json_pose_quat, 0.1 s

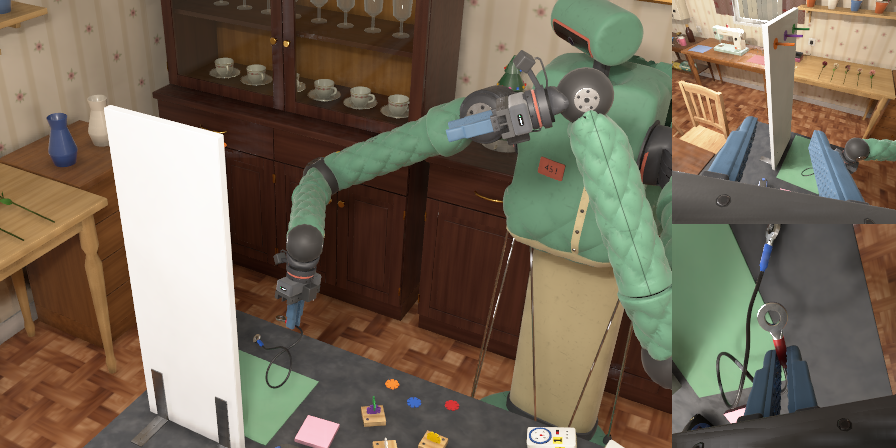R 636 -455 116, 21 -2 -98, -97 7 -22, 8. L 713 -48 755, 43 -83 -35, -90 -38 -20, 50. Camera 1800 454 1289, -71 -48 -52, -57 82 1
{"right": {"position": [0.636, -0.455, 0.116], "rotation": [0.073, -0.678, 0.727, -0.080], "gripper": 0.008}, "left": {"position": [0.713, -0.048, 0.755], "rotation": [0.244, 0.651, -0.500, 0.517], "gripper": 0.050}}

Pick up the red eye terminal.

{"right": {"position": [0.651, -0.452, 0.157], "rotation": [0.105, -0.740, 0.651, -0.129], "gripper": 0.000}, "left": {"position": [0.714, -0.078, 0.709], "rotation": [0.247, 0.661, -0.495, 0.507]}}
